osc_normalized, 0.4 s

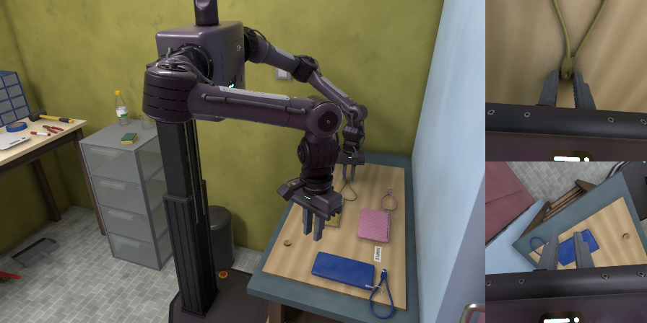R 472 -359 1127, 0 0 -100, -87 49 0, 20. L 492 334 888, 0 0 -100, -98 -17 0, 20. Base. Camera 576 -992 1650, -35 81 -47, 93 37 -4

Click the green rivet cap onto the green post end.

[0.000, 0.000, 0.000, 0.000, 0.000, 0.000, 0.64, -0.119, -0.080, 0.354, -0.009, -0.003, -0.001, 0.57, 0.000, 0.000, 0.000]
